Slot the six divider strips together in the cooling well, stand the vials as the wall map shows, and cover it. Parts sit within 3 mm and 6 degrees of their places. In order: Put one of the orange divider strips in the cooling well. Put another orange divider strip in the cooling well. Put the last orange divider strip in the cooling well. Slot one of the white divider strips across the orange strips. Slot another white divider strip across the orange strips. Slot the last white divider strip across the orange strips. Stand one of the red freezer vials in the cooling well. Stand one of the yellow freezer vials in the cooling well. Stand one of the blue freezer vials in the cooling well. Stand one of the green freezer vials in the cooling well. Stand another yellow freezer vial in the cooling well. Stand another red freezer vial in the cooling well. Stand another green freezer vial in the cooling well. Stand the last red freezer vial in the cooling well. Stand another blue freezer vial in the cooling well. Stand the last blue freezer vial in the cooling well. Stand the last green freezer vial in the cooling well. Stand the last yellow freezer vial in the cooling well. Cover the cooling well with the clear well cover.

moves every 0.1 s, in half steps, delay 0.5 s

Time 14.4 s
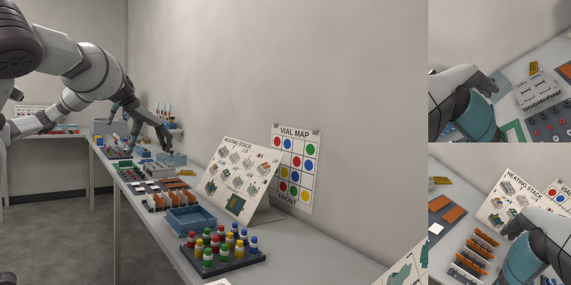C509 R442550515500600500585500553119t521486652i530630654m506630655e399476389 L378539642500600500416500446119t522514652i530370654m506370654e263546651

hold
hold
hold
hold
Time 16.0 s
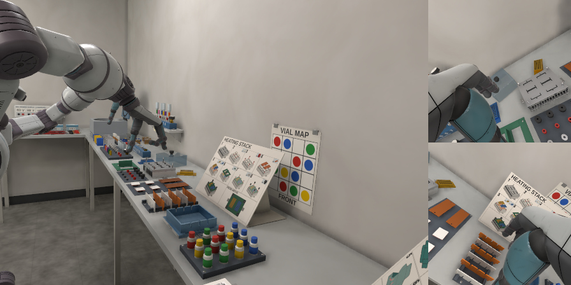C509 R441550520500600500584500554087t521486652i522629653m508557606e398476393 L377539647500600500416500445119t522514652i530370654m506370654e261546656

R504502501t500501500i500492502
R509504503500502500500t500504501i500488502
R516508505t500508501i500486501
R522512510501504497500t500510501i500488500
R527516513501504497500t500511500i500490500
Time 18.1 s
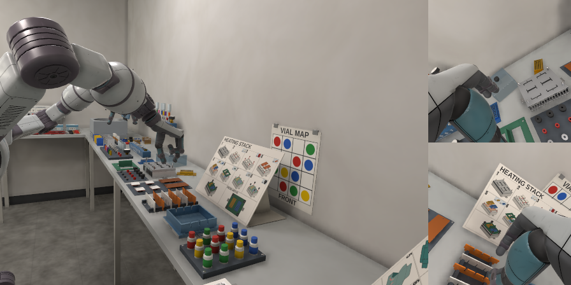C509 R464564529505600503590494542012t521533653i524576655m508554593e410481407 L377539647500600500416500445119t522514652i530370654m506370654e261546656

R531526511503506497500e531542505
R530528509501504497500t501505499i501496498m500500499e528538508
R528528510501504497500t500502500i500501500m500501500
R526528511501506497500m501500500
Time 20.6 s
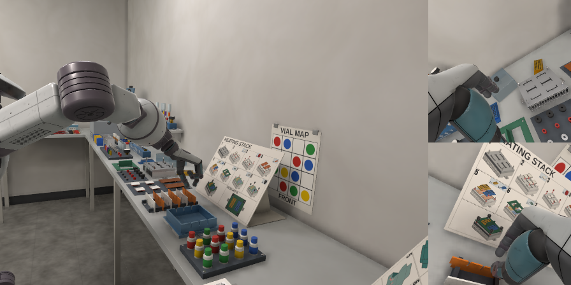C509 R483591535512599506595487529002t522542653i524574655m508554593e426499419 L377539647500600500416500445119t522514652i530370654m506370654e261546656

R500512500
hold
hold
R500500500t500501500i500498500
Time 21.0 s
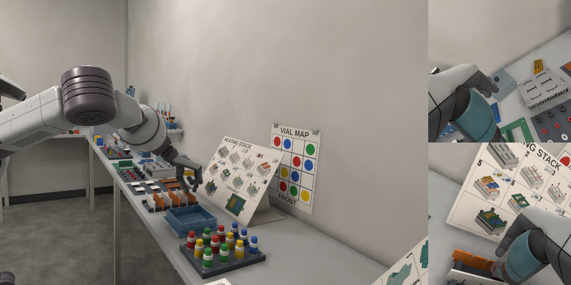C509 R483598535512599506595487529002t522542653i524574655m508554593e428502420 L377539647500600500416500445119t522514652i530370654m506370654e261546656

Rt500505500i501495500
Ri501495500
Ri501494500
Rt499504500i500495500
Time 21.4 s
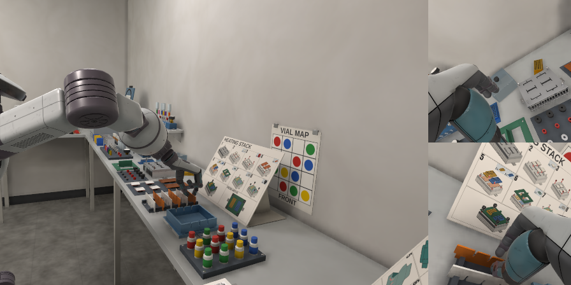C509 R483600535512599506595487529002t522542653i524574655m508554593e428503420 L377539647500600500416500445119t522514652i530370654m506370654e261546656

Ri500495500
R500498500t500502500i500497499
R500488500t501503499i501494498m500500499
R501474497t502508497i502492497m500499496
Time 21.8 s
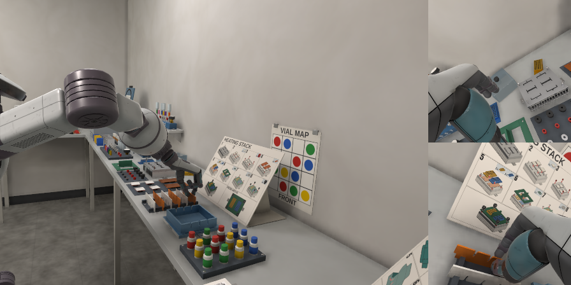C509 R483600535512599506595487529000t522546653i525569655m508554593e428503420 L377539647500600500416500445119t522514652i530370654m506370654e261546656

R505458488t502514495i502491496
R508450470i501493497m500500496
R515458439497500499500t501513496m500500496
R521470414m500500496
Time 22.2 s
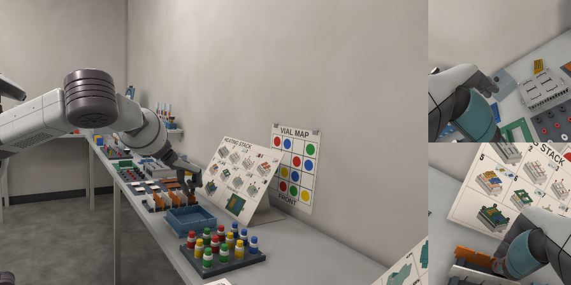C509 R483599535512599506595487529000t521546654i525564655m508554593e428503420 L377539647500600500416500445119t522514652i530370654m506370654e261546656

R527482397496500499500
R528488395496500499500t502513496m501500496
R526492396495500497500
R525494398m500500496
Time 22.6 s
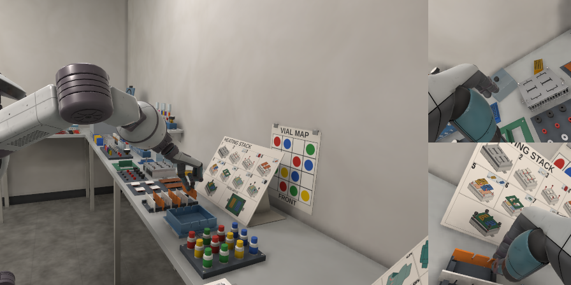C509 R484591531512599506595487528000t521546653i526562654m508554589e426500417 L377539647500600500416500445119t522514652i530370654m506370654e261546656

R524496402495500497500
R525496411m500501497e471542427
R521500425
R515500441497500499500
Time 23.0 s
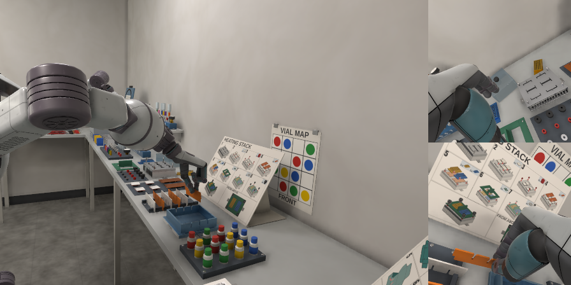C509 R490587511513599504595487529000t521546653i525562654m509554584e420502399 L377539646500600500416500445119t522514652i530370654m506370654e261546656

R510498464i501494498m500501499
R506500479
R503500491
hold
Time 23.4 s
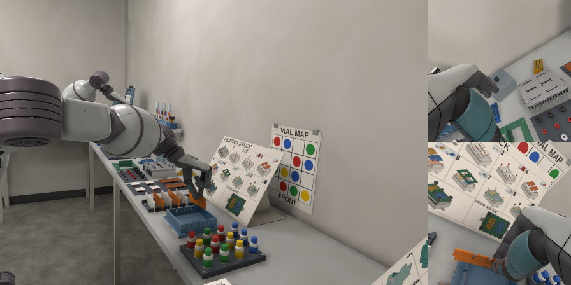C509 R495587490514599501595486529000t521546653i525562654m509555580e412512379 L377539647500600500416500445119t522514652i530370654m506370654e261547656

hold
R503514503497506509500
R504530507495510516500
R504534507496508514500
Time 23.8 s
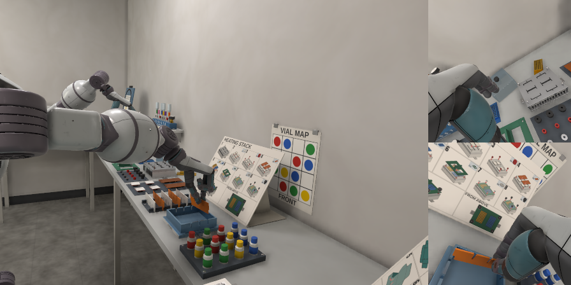C509 R496587484515599501594485530000t521546653i525563654m509556579e410515375 L377539647500600500416500445119t522514652i530370654m506370654e261546656

R503530501498502507500
R501520497
R499512498
R497506503t503513496i501495498
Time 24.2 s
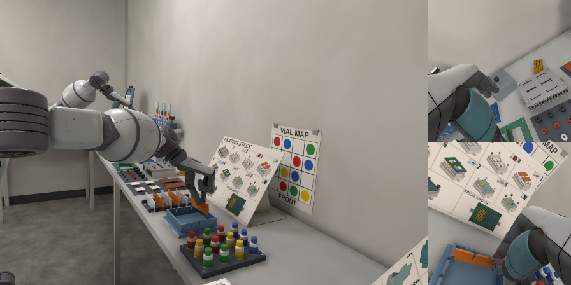C509 R496588484511599499596489527000t521546653i525563654m509556579e411514376 L377539646500600500416500445119t522514652i530370654m506370654e261546656

R496502508
R499504504504500501500
R501508497508500504500
R504514492510500505500
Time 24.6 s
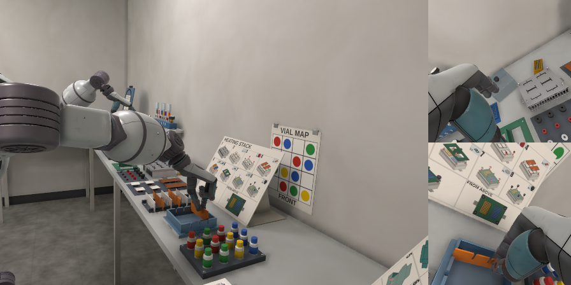C509 R497594484506600498596494526000t521546653i525563654m509556579e413513380 L377539646500600500416500445119t522514652i530370654m506370654e261546656

R504516492508500504500
R503512495505500503500
R502506499
hold
